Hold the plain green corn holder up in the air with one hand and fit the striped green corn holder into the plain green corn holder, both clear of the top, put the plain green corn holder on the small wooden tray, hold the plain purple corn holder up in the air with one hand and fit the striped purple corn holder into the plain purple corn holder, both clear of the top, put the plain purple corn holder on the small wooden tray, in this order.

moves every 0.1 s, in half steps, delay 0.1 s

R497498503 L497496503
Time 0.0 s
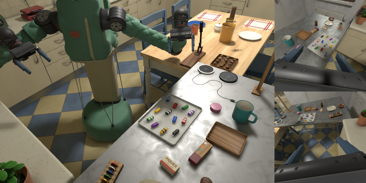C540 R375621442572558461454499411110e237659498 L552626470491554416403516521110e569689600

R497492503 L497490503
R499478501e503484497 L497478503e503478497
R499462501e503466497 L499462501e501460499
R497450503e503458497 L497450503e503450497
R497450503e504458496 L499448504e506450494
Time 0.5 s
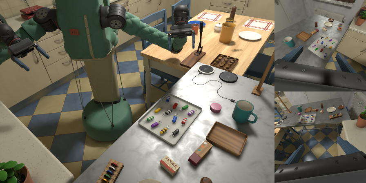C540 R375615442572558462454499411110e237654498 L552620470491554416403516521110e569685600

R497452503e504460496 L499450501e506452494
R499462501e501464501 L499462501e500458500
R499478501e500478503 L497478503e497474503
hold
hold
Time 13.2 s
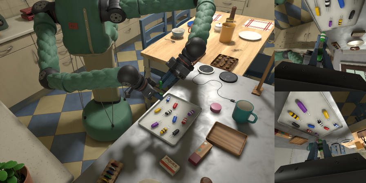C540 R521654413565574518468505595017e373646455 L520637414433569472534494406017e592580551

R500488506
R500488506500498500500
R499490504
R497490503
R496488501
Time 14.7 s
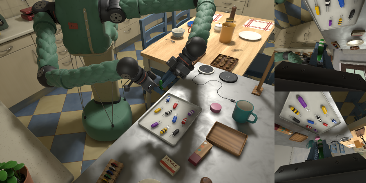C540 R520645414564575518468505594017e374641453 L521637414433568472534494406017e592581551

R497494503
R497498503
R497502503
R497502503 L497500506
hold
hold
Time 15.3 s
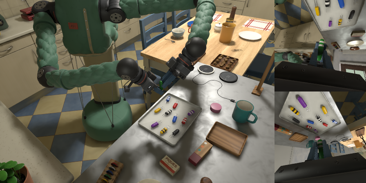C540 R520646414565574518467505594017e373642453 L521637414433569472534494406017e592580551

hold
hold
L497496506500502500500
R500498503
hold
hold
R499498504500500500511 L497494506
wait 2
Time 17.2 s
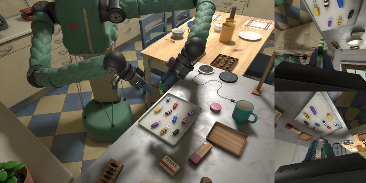C540 R507638406563577507468518593028e362638449 L520637414435570471533491406017e592580551

R499496504442428495500 L514500497475502480500
R497496503439426495500 L517500495472500477500
R499496501439428495500 L520504492473500476500
R497496503439426495500 L523504492476500473500
R497496503441426497500 L530506488478500471500
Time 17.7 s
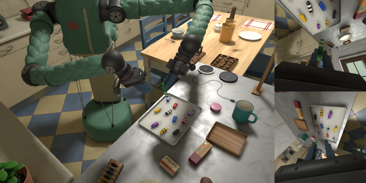C540 R506638406563578505426557536028e359633447 L525639412448573455527464411017e593589557

R496496501442428495500 L534508486478500471500e499498496
R497496503441426494500 L541512485481500469500e499492493
R497498503439426495500 L545512483482498467500e496470487
R499496501439428495500 L548514481486498466500e495446480
R497496503442428495500 L553516479489496466500e490426473
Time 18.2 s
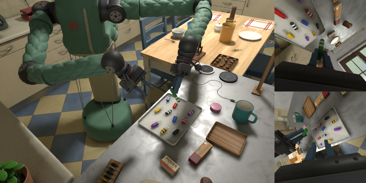C540 R506638406563578505435556448028e357630446 L535643406470575441513442420017e594593558

R497494503442426495500 L555520477493496465500e486406463
R497496503442426495500 L560520475496498465500e481406452
R497496503439426495500 L562524475499498465500e475406440
R499498501439426495500 L561526477502498465500
R500496503439426495500 L561526479506498463500
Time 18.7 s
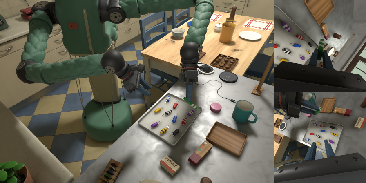C540 R506638406563578506487518403028e356627445 L550648399493577436496436423017e591576551

R496496501445432495500 L558528479509498463500
R479502484460458500500 L557528481512498466500
R464514466476484501500 L554528481514498466500
R457536453490496498500 L548526484516498468500
R455558446497496497500 L547526485519500468500
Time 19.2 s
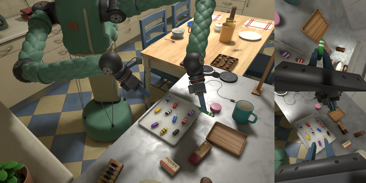C540 R503640401562579502540471413028e353625445 L568658391522580444475449418017e583559535

R467572452509494494500e517558514 L544526488520500469500
R483578463518490493500 L541526491520500472500
R495578477526488492500 L538526493522502471500
R503566489530488490500 L535526493523502472500
R506556500531488489500 L530524496524502473500
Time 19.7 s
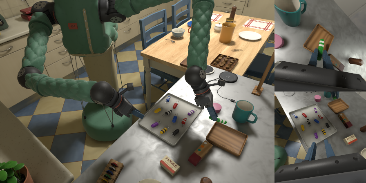C540 R496658390565575513544476414028e354639448 L579666387543580457464471411017e571550514

R508544506531488489500 L526524495524502476500e437502405
R508532509528490489500 L524530493520502480500e449520413
R510524513524490490500 L524538490513502487500e464540426
R511518511514494494500 L521546496506500494500
R510514510507498499500 L514544497
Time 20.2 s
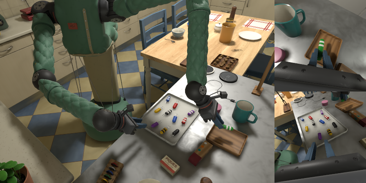C540 R498672389569560540553497415028e367646453 L588676385559576473459499409017e559550496

L506530500
R497498503 L499514501
R494496503 L497504503
L497500503500502500511
hold
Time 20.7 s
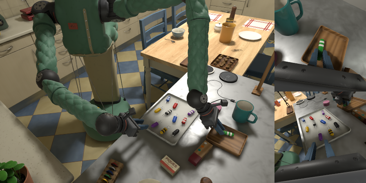C540 R500675391569557545554501416028e369647454 L590686383560576474459501409017e558555492

L500496503
hold
hold
hold
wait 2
L499494501
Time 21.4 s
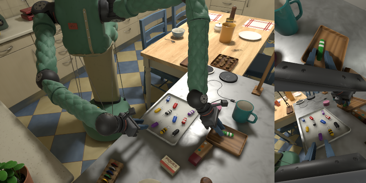C540 R500675391569557545554501416028e369647454 L591686383559576473458501409028e559555492

hold
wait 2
L494478506
L489462511
L484446518501506501500
L481440524501516504500
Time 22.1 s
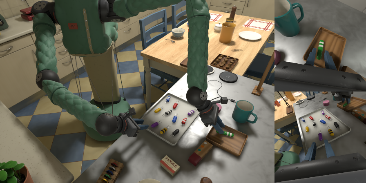C540 R500675391569557545554501416028e369647454 L589681384559576473458501409028e559553494

L483446525501526507500
R500496503 L486458525503532509500
L486464525503536509500
L487466527501538507500e526498547
R496496501 L487468527501538504500
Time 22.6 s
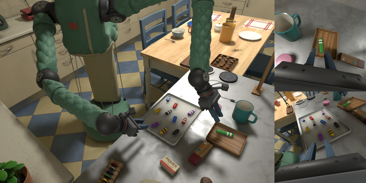C540 R500675391569557545554501416028e370647454 L585669391544580460434499425028e568546512

L487470530501536504500
L487474532501536504500
L488476534500538503500
L488478534501538501500e511498531
L491480534501536501500e507496524
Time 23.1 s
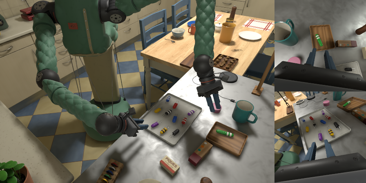C540 R500675391569557545554501416028e370647454 L582663399524582448412497453028e576544531

L488482534500536500500e510502524
L488484534500538500500e518518533
L490486532500538500500
L490490535499538499500
L490494535499538499500
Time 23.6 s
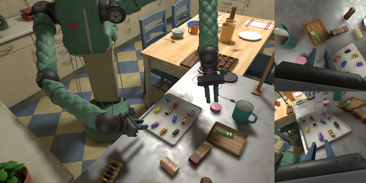C540 R500675390569557545554501416028e370647454 L580659407505582443401497487028e579543545

L487494532499538499500
L487496530499538499500
L486498528499538499500
L486502528499538499500
R497496503 L484504527499538499500
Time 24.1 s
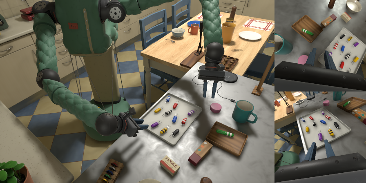C540 R500675390569557545554501416028e370647454 L578659415485581443403498522028e589561563

L486506525497540497500
L487508524496540499500
L487510521496538501500
L487512518496538501500
L484516515496538501500
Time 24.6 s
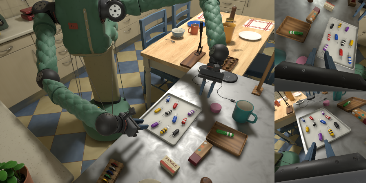C540 R500675391569557545554501416028e370647454 L574663421466579450417500556028e592573569

L484518513496536501500
L484520510497534503500
L486518506497530503500
L487518504497520503500
L490514501499510501500
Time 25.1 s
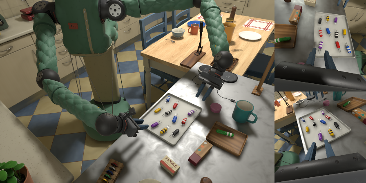C540 R500675390569557545554501416028e370647454 L571669423450577460438500579028e594585567

L493506501
hold
hold
R511502511 L487506496
R527512521499500499500 L478520486500502500500
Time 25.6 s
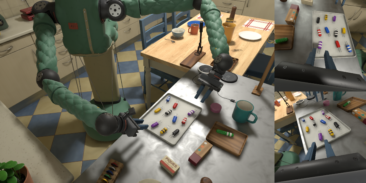C540 R500675391569557545554500416028e370647454 L570671423449577461440500580028e594588565

R541524530 L468538478
R548532532 L463548477
R541532530 L466544480500500500500
R527526524 L475534486
R517516517 L482522493
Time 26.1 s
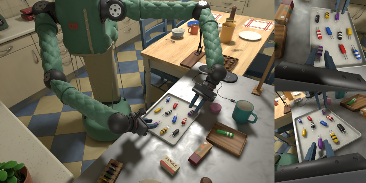C540 R511683398569557545555500416028e377650457 L562683416448576462441500581028e594602560

R507508510 L490510498
R500502506 L494504500
hold
hold
R500496503500500500472 L500496503500500500472
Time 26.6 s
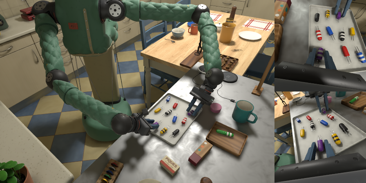C540 R513686399569557545554500416028e379652459 L560686415448576462441500581028e594607558

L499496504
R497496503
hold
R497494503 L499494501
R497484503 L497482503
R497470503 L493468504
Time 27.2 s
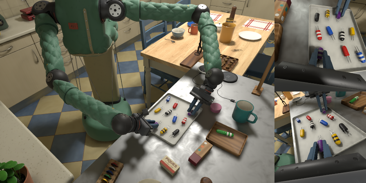C540 R514686399569557545554500416017e379652459 L560686415448576462441500581017e594606558

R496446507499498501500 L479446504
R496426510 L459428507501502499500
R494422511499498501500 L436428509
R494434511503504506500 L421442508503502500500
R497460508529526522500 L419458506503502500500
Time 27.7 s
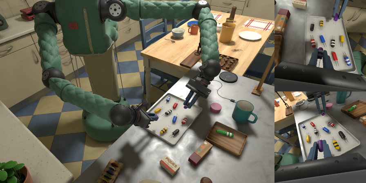C540 R513674400568558545555500417017e376647456 L553674416448577463442500581017e594601560

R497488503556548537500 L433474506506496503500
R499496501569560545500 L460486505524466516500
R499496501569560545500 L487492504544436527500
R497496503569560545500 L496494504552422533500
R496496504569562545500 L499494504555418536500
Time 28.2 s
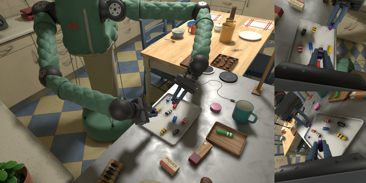C540 R513667401567559545509553416017e375643454 L538667417448578465425478563017e594603559

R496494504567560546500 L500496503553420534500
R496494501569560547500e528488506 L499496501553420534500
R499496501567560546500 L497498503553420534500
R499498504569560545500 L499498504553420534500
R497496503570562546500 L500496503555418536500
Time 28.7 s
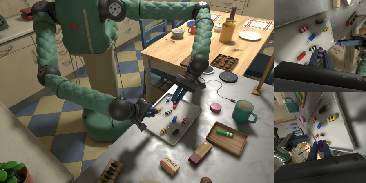C540 R513667401567559545443580478017e374641453 L537667417448578466424439477017e594603558

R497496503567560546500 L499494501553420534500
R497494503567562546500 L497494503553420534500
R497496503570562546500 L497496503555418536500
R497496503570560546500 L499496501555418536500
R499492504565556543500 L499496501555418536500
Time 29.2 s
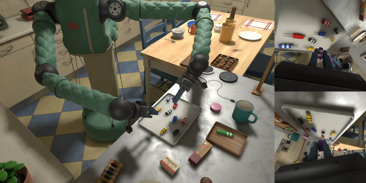C540 R513667401567559545428535561017e372637451 L537667417448578466491455411017e594602559

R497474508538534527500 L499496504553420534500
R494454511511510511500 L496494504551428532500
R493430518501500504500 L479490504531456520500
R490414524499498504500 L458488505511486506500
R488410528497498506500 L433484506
